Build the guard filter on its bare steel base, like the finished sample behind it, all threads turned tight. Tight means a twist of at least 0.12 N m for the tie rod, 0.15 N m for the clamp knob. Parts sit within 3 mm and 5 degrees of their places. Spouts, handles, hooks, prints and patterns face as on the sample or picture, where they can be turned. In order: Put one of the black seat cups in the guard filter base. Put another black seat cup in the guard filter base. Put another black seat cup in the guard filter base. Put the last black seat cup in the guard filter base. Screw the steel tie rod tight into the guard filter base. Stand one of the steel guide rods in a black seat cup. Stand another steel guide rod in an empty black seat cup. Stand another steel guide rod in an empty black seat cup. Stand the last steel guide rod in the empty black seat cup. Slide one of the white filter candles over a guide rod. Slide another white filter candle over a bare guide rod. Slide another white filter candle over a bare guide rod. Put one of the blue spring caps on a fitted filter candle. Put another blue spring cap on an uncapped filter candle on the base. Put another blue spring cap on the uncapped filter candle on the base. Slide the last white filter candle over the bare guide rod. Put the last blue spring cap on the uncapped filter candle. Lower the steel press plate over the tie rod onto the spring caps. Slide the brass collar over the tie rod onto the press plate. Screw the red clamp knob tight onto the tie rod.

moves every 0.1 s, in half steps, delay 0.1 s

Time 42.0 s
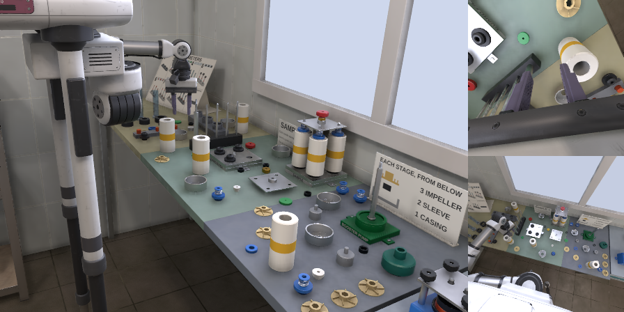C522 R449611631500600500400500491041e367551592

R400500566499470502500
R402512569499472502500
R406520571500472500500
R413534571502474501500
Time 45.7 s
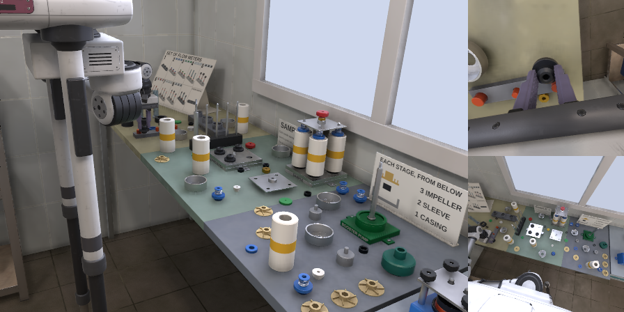C522 R413634661500600500412500452025e360566588

R509418489
R518408476
R534408455
R549416440
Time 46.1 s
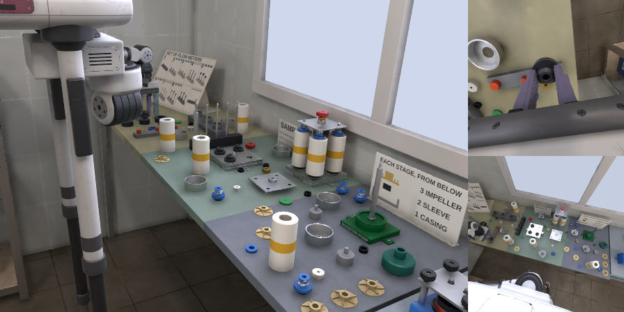C522 R416616657500600500412500452025e360556586

R563434427
R571452421
R582470418
R588482420498500499500e516484509
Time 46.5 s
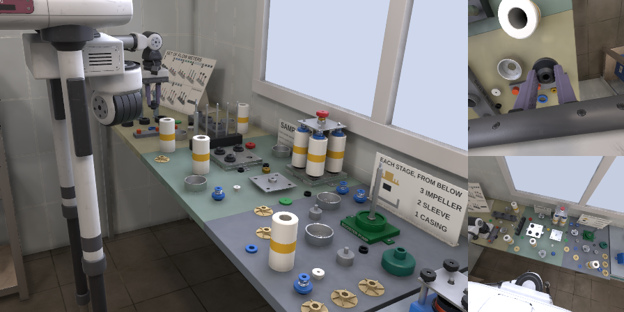C522 R430606641500600501412500452025e360548583

R593492423
R595500427
R600506432
R602510435e550518550
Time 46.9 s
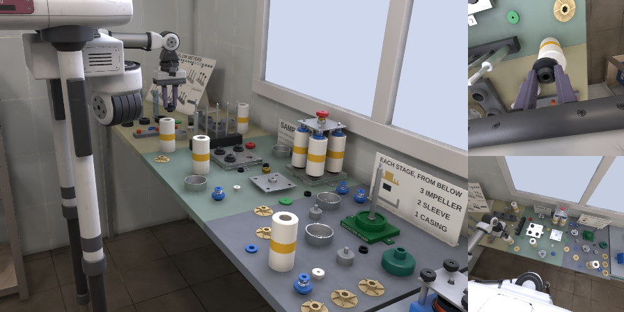C522 R449605627499600500412500452025e367545588

R604516441e559526558
R607520447e573518559
R608522454
R610526458
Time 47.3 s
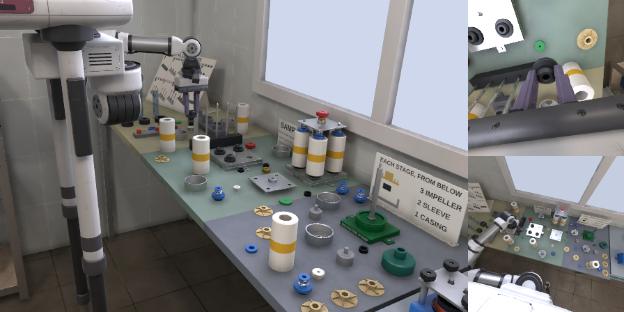C522 R470609616499600500412500452025e381548600

R611530465
R610532470
R612534475
R610538479
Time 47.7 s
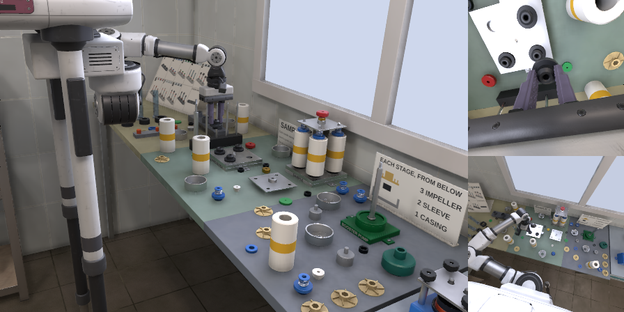C522 R492615609499600500412500452025e402548608

R612544484
R606548490
R590548495
R568548497
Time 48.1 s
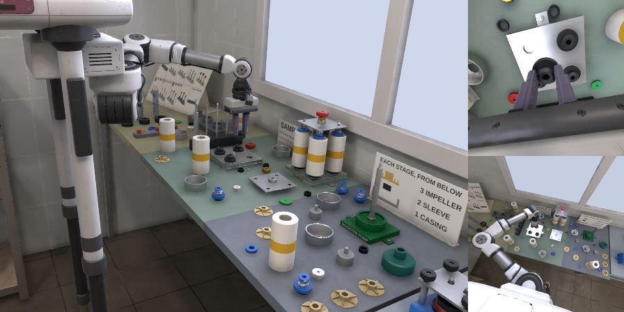C522 R513625607499600500412499452025e424553612

R538542498
R513536501
R501520503
hold
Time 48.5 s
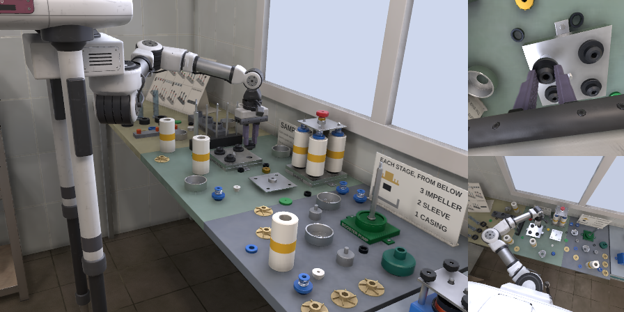C522 R518632607500600500412500452025e429557613

hold
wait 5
R499520502e498516503
R501538503e502528505
R502542501
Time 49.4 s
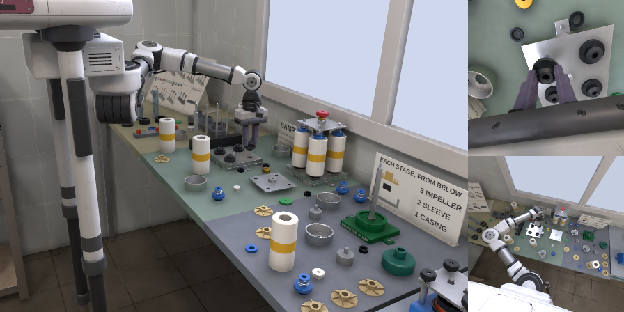C522 R517634607500600500412500452025e429560614

R502530501
R499522497
R500518500
hold
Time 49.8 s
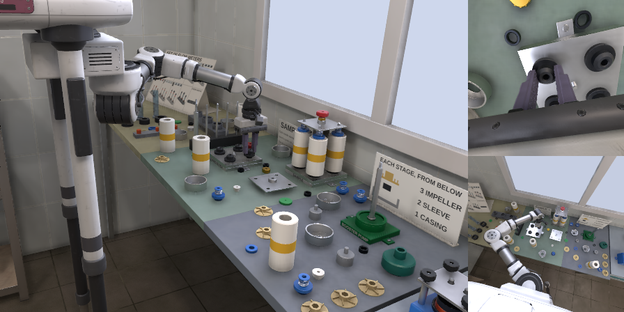C522 R518640607500600500412500452025e430563614

R500504500
hold
hold
hold
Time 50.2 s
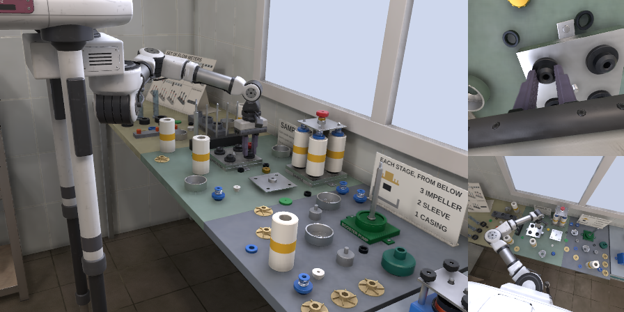C522 R518641607500600500412500452025e430563614

R500500500498500499512
hold
R500500500500500500500
hold
R500500500
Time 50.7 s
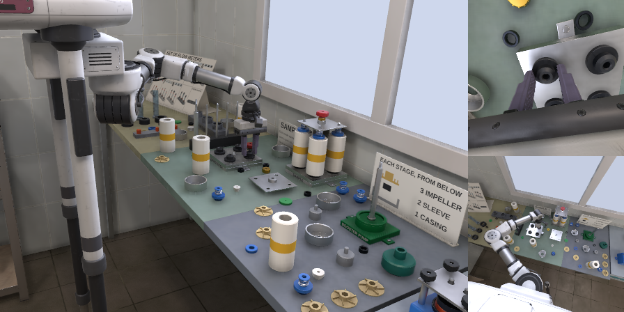C522 R518641607500600500412500452037e430563614

hold
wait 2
R500488500
R500476500
R500464500
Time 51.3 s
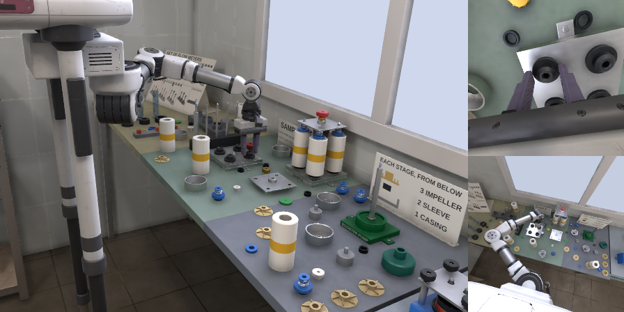C522 R518639607500600500412500452037e429562614

R497456501500500500495
R486444508500494500500
R471434518500488500500
R451426530500482500500
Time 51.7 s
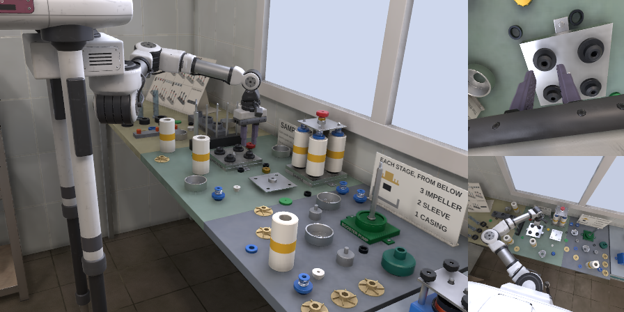C522 R515628609500600500414500449032e426556613

R438422537500476500500
R430424544499472502500
R427428544497472501500
R424432547498470499500
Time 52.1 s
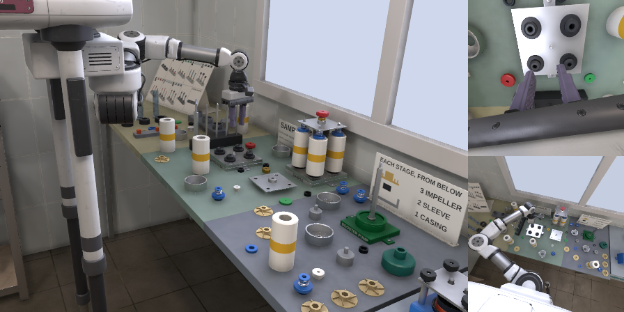C522 R502613617500600500425500434032e412548610

R422436546500470500500e427490483
R419438547499470502500e433506486
R420444549499468502500e436502483
R416448552500466500500e438486475
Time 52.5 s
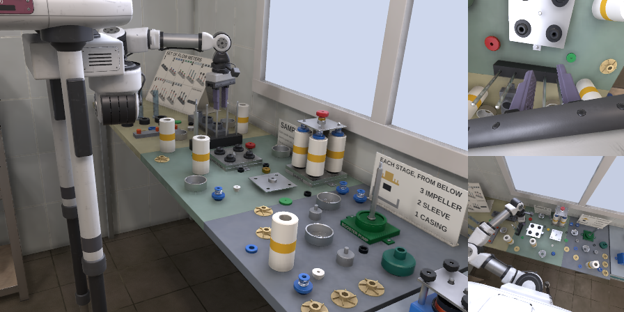C522 R486601626500600499441500420032e398546606

R416452552500468500500e442480472
R422466546500470500500e450486475
R435480539499474502500
R452498528501482503500
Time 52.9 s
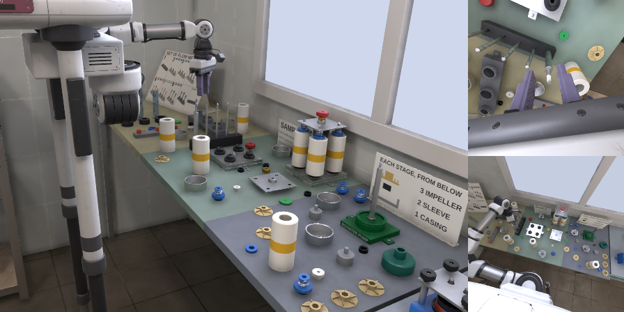C522 R471593635501600500459500409032e387543601

R470508518502488501500
R486510508
R496506503500498500500
R502502501
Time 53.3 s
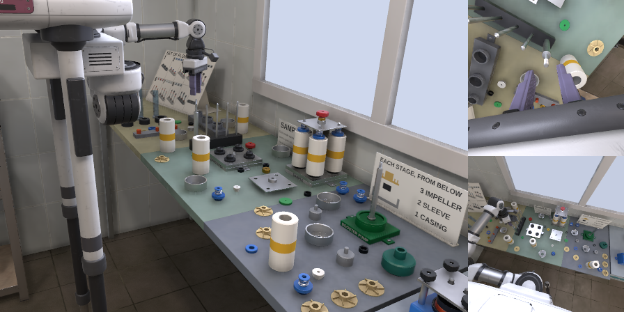C522 R466594638500600500464500407032e385544600

hold
hold
R501514498
R502530497
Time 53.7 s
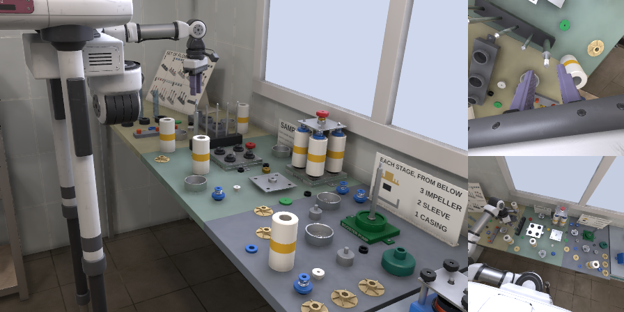C522 R467595638500600500464500407032e385544600

R502544497
R501548498
R500556500
R500562500
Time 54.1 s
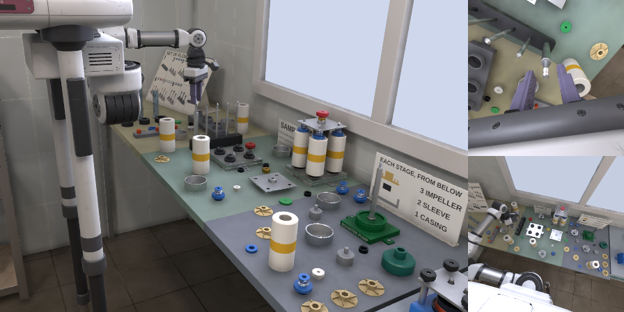C522 R467605637500600500464500407032e384548601

R500560500
R500550500
R500540500
R500534500
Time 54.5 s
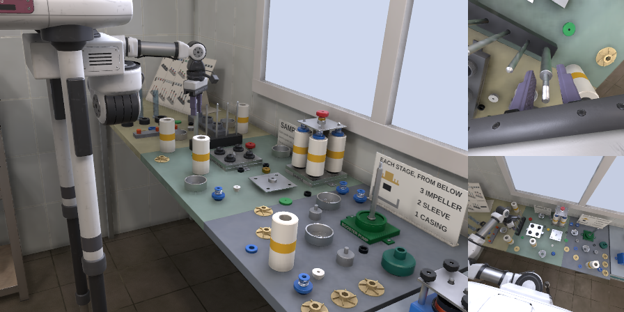C522 R467615637500600500464500407032e384553603

R500520500
R500508500
hold
R500500500500500500480
hold
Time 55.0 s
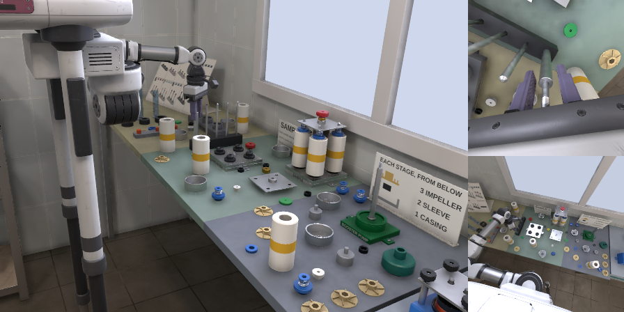C522 R467618637500600500464500407032e384554603

hold
hold
hold
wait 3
R500486500
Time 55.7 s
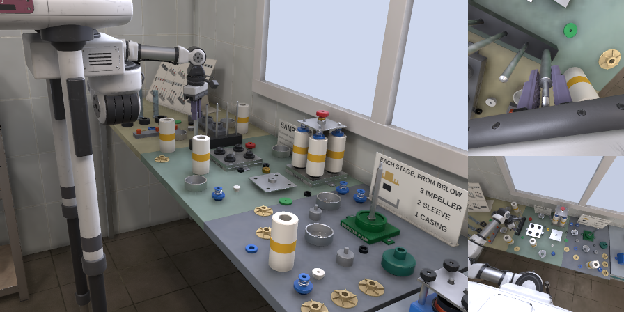C522 R467618637500600500464500407018e384554603

R500470500
R500452500
R500440500e503480495
R500430500
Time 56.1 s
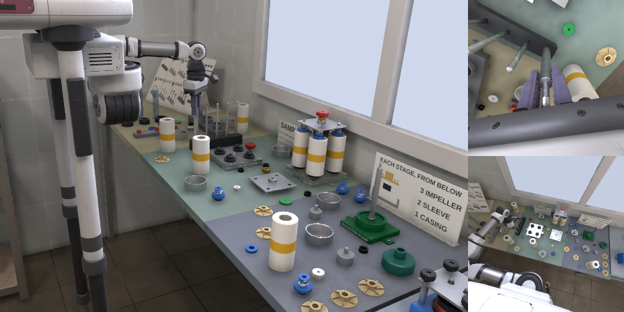C522 R467610637500600500464500407018e384550602

R503428499
R519426486500504500500
R541430472500508500500
R564446455500514500500
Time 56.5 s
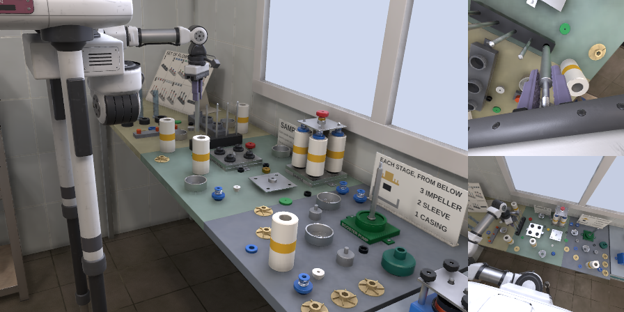C522 R471596635500600500461500408018e387544601

R576466446500516500500
R584484439500518500500
R587498438500518500500
R587512438500516500500
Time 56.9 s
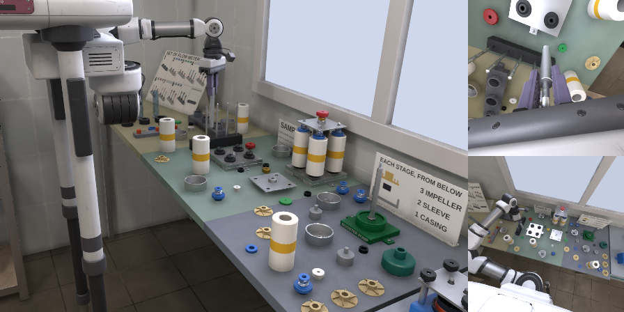C522 R487592623500600500451500413018e399540604

R582522443500516500500
R568528451500514500500e558516519
R555532459498512499500e546520516
R536530472498508499500
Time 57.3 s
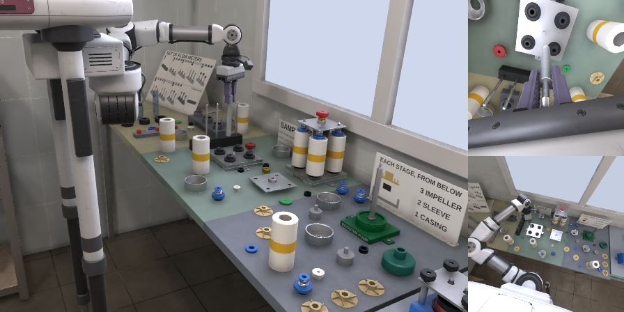C522 R501597613500600500442500418018e411543608

R523522483
R511510492
hold
hold
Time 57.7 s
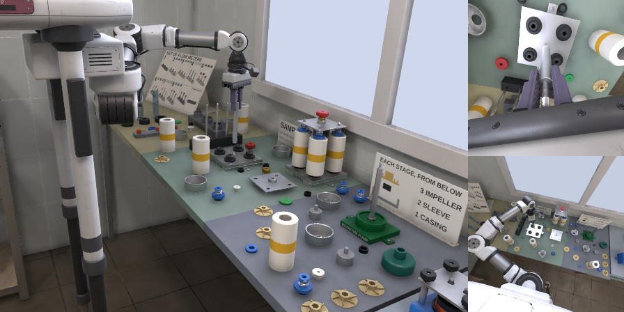C522 R504601611500600499441499419018e414544609

hold
R500508500
R500520500
R499534502
R499538502
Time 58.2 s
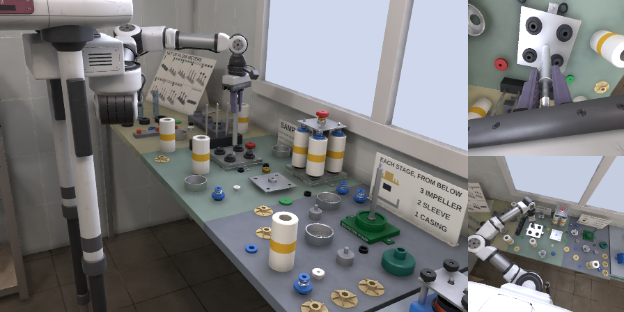C522 R504605611500600500441500419018e414545609

R500534500
R500528500
R500520500
R500518500
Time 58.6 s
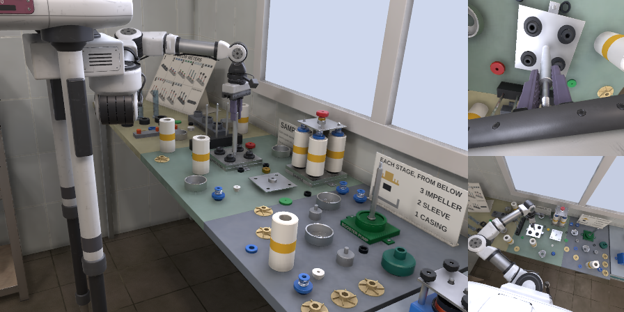C522 R504611611500600499441499419018e414548610

R500510500
hold
hold
R499500502503544499492
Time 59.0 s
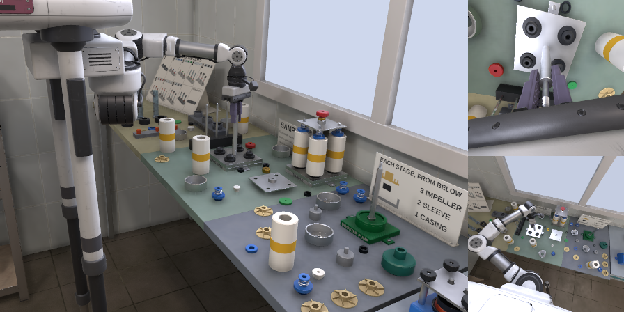C522 R504612611500600499441499419018e414548610

R499502502503588499500
R499502502503612499500
R499502502503612499500
R499500502501612498500e498532508
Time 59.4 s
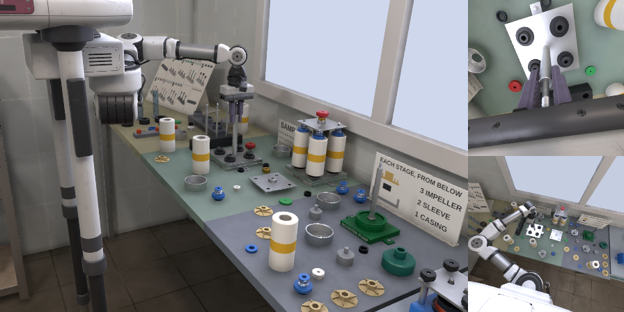C522 R504612611500600499404500473018e414553612

R499500502501612498500
R499500502501614498500
R497500501501614498500
R497500501501614498500
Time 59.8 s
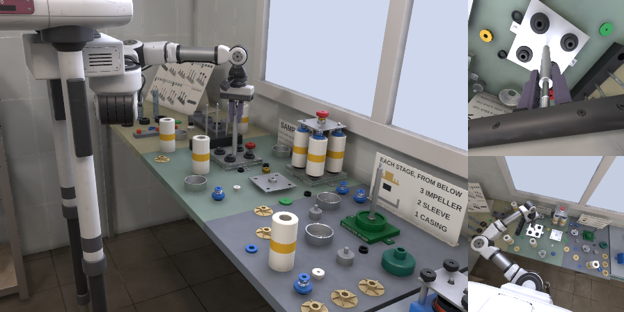C522 R504612611499600499412500548018e414558613

R497500501501614498500
R497500501501614498500
R497500501501612498500
R497500501501612498500
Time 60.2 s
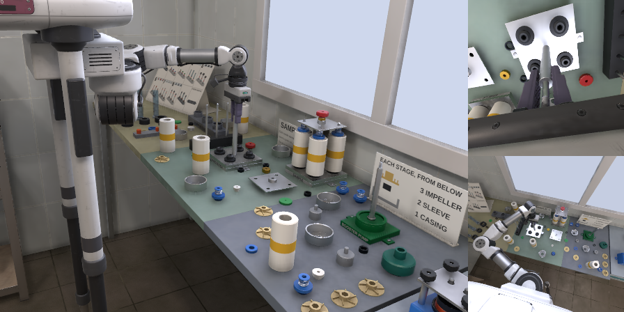C522 R504612611499600500472500596018e415561614

R497500501501614498500
R497500501499614497500
R496500503499614497500
R496500503501612498500
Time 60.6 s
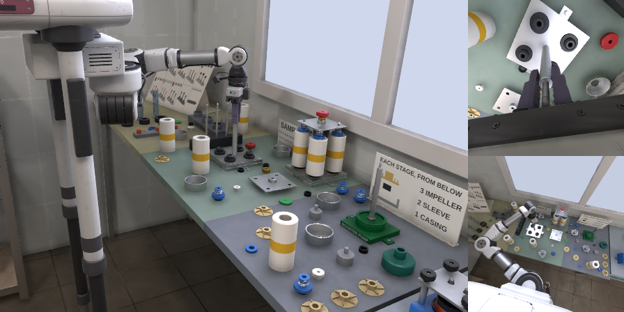C522 R504612611500600500547500588018e415565614

R496500503501612498500
R496500503501614498500e501526503
R496500503501614498500
R498500503501614498500
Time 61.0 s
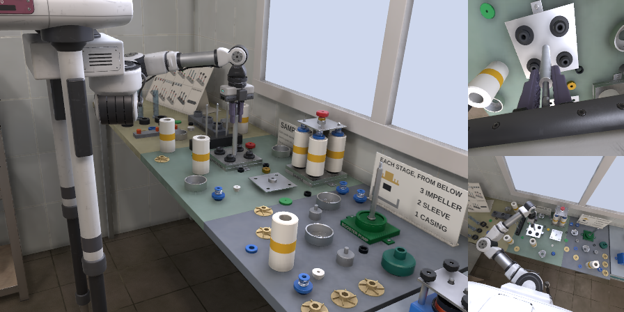C522 R504612611500600500596500530018e415569615

R498500503501612498500e494492499
R498500503501612498500e492482498
R498500503501612498500
R498500503501614498500
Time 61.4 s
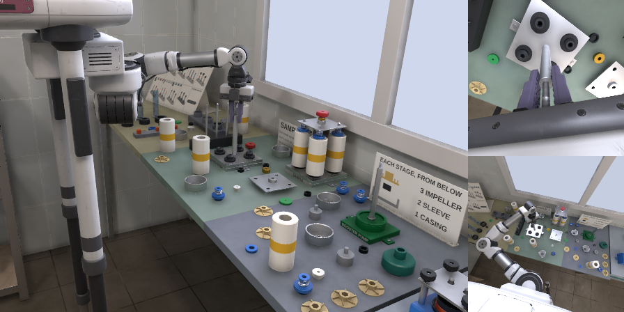C522 R504612611499600500589500454018e415567614

R498500503501614498500
R498500503501614498500
R499502502501606498510
R499502502501570498500
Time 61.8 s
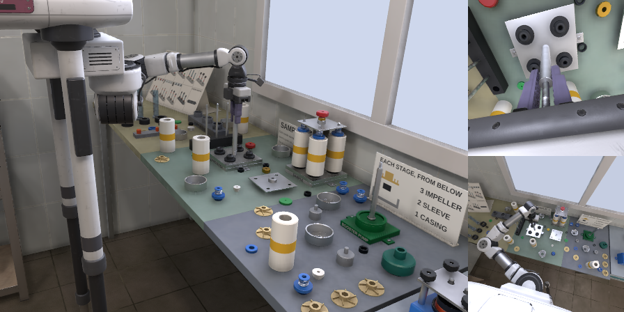C522 R504612611499600500532500405018e416569615

hold
R499502502499506497500
hold
hold
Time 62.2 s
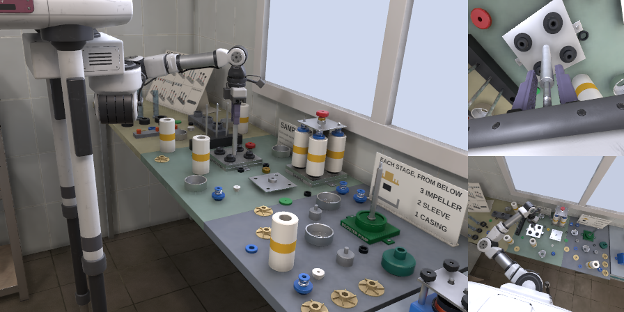C522 R504613611500600500520500402028e415570615

hold
hold
R500500500500456500500
R500498500500414500500
R500498500499390502500
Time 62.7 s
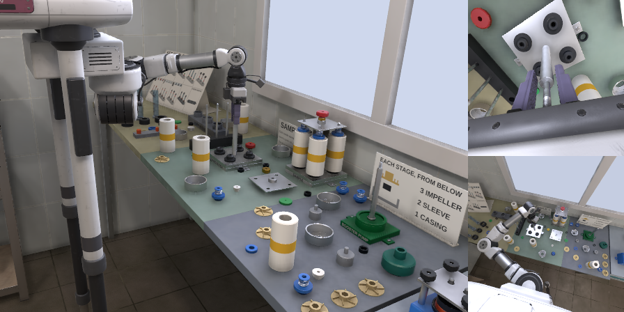C522 R504613611501600500537500407028e415569614

R500500500499390502500
R500502500500390500500
R500500500500390500500
R500498500498388499500
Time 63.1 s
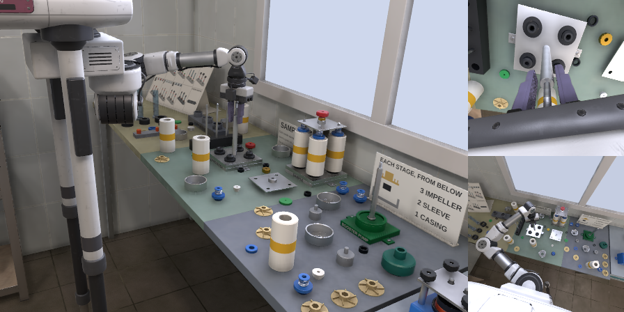C522 R504613611500600500591500458028e414566614

R500500500498388499500
R500500500498388499500
R500500500499390502500
R500500500499390502500
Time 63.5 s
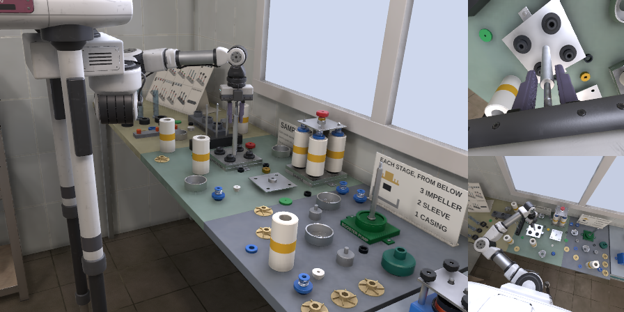C522 R504612611500600500594500534028e414563614

R502500501500390500500
R500500500498388499500
R500500500498388499500
R500500500500388500500
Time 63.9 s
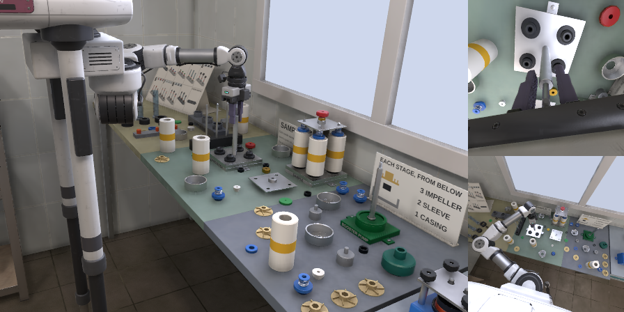C522 R504613611500600500545500590028e414559613

R500500500500390500500
R500500500500390500500
R500500500498388499500
R500498500498388499500
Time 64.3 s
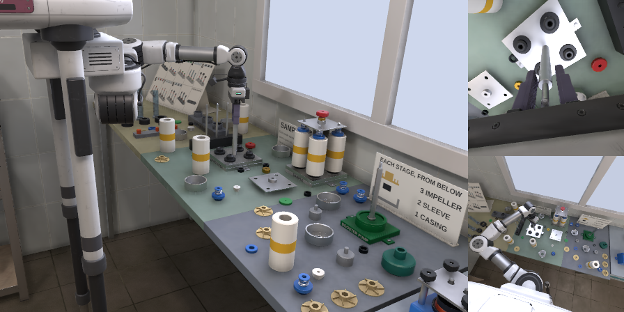C522 R504612611500600500470500595028e414554612

R500500500498388499500
R500500500500390500500e501480494
R500500500499390502500
R500500500497390501500
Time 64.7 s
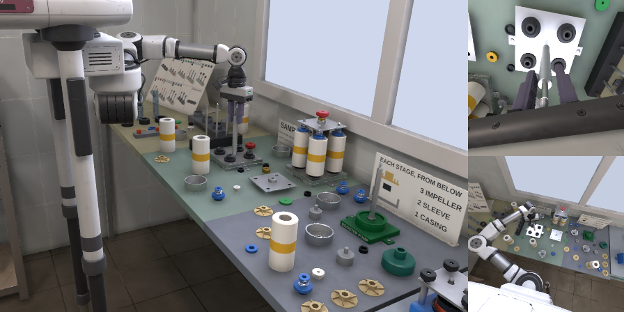C522 R504613611500600500412500548028e414549611

R500498500498396499500
R500500500500432500500
R500500500500470500500
hold
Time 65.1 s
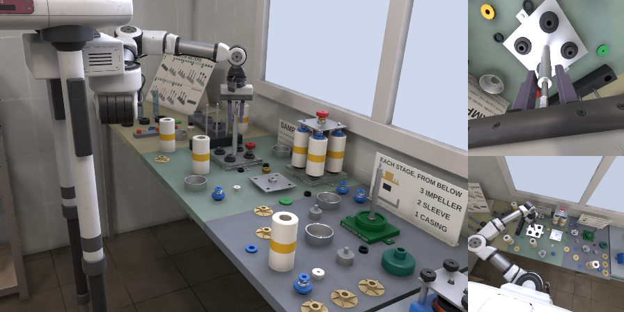C522 R504612611500600500400500491028e414545609

R500500500500500500483
hold
hold
hold
hold
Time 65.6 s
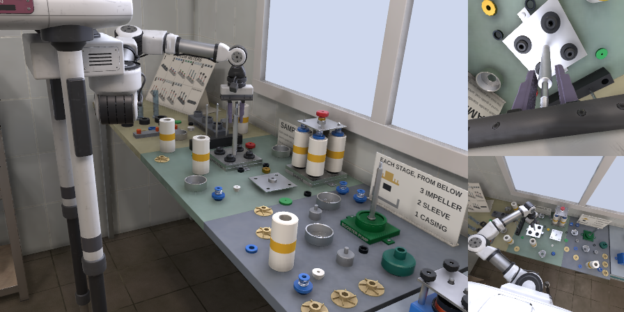C522 R504613611500600500400500490021e414545609

hold
hold
R499500502500500500492
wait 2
R498500499501542498500
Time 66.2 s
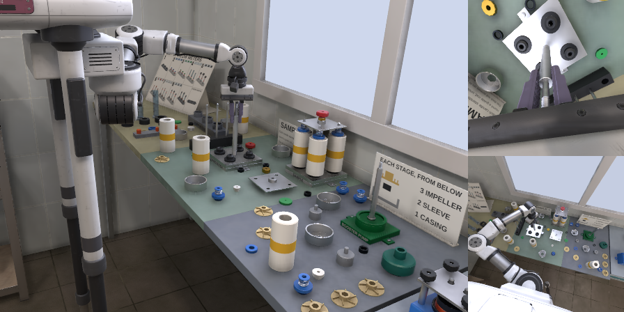C522 R504613611500600500400500490018e414545609

R498500499501586498500
R497500501501610498500
R497500501501612498500
R497500501501612498500
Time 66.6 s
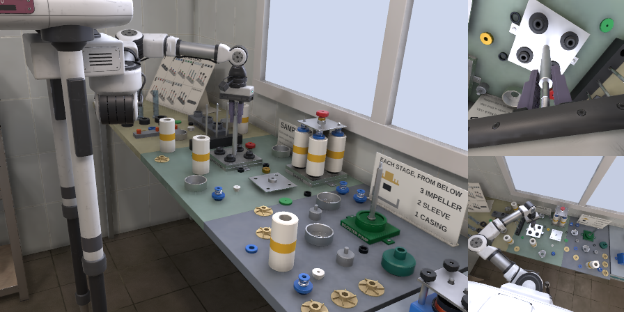C522 R504613611500600500415500552018e414550611

R497500501501612498500
R497500501501612498500
R497500501501612498500
R497500501501612498500
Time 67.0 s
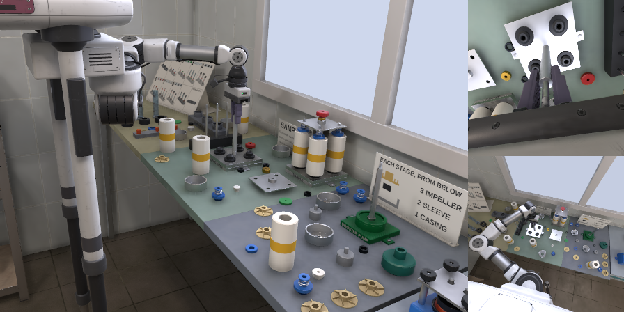C522 R504613611499600500475500597018e414555612

R497500501501612498500
R496500503501612498500
R496500503501614498500
R496500503501614498500
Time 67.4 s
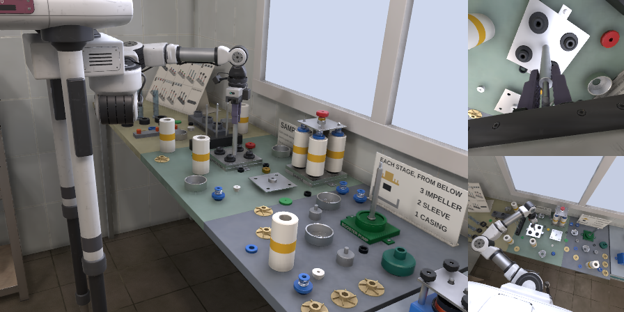C522 R504613611500600500550500587018e414559613

R496498503501612498500
R496498503501612498500
R496498503501612498500
R498498503501612498500
